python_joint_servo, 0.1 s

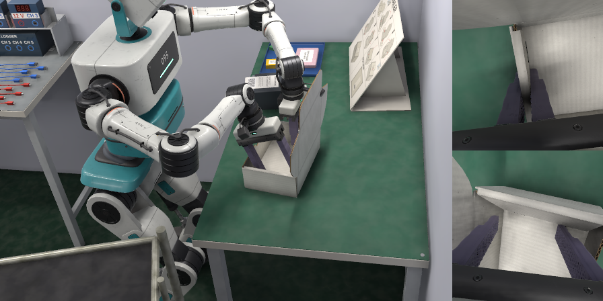R joints 88 30 -96 112 -114 84 0, 475 -91 45, 35 -3 -94, -93 9 -35, 90. L joints 86 25 -94 89 -94 84 -122, 488 94 15, 1 0 -100, -11 -99 0, 9. Torso joints 302. Base. Camera 814 -1303 1118, -29 73 -61, 95 28 -12
right.servo_j([1.539, 0.519, -1.667, 1.957, -1.996, 1.465, 0.005])
right.gripper.move(0.090)
left.servo_j([1.501, 0.435, -1.644, 1.550, -1.639, 1.463, -2.132])
left.gripper.move(0.009)
torso.move(0.302)
base.move(0.000, 0.000, 0.000)

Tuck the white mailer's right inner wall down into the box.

right.servo_j([1.548, 0.521, -1.681, 1.926, -1.961, 1.473, -0.100])
left.servo_j([1.480, 0.431, -1.657, 1.536, -1.647, 1.446, -2.139])
left.gripper.move(0.000)
torso.move(0.301)
